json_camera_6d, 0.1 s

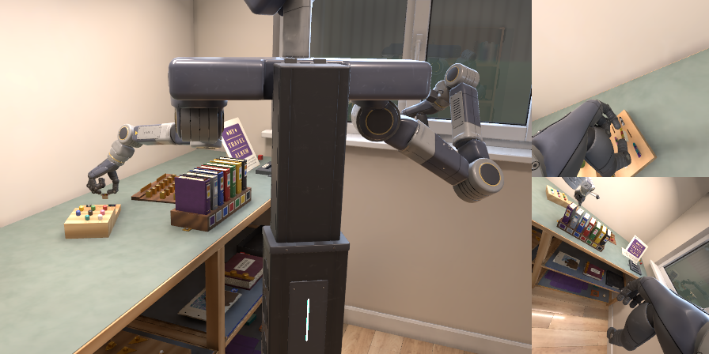R 430 -108 1487, -4 91 40, -72 -30 62, 50, tips 15 14 124, 21 79 125, 4 79 125, -13 80 122, -27 82 109. L -543 62 1668, 0 96 29, 100 -1 0, 10, tips 17 -29 107, 18 -63 108, 7 -45 63, -10 -43 56, -22 -42 51. Base. Camera 590, 2 -96 -28
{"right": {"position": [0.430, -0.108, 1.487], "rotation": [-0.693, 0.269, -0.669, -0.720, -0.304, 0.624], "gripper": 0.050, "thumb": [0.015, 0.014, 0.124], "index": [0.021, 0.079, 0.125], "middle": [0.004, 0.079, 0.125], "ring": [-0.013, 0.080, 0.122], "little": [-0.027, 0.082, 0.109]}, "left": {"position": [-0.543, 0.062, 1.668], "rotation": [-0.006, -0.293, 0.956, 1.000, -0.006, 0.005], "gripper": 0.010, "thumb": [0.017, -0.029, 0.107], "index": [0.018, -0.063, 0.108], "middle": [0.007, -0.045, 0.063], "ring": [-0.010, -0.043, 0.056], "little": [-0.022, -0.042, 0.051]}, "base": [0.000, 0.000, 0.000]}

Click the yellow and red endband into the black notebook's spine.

{"right": {"position": [0.430, -0.108, 1.488], "rotation": [-0.693, 0.267, -0.669, -0.720, -0.304, 0.624], "gripper": 0.050, "thumb": [0.015, 0.014, 0.124], "index": [0.021, 0.080, 0.125], "middle": [0.004, 0.079, 0.125], "ring": [-0.013, 0.080, 0.122], "little": [-0.027, 0.082, 0.109]}, "left": {"position": [-0.503, 0.045, 1.674], "rotation": [0.151, -0.303, 0.941, 0.988, 0.019, -0.153], "gripper": 0.000, "thumb": [0.017, -0.035, 0.104], "index": [0.019, -0.057, 0.105], "middle": [0.007, -0.045, 0.062], "ring": [-0.010, -0.043, 0.056], "little": [-0.021, -0.042, 0.051]}, "base": [0.000, 0.000, 0.000]}
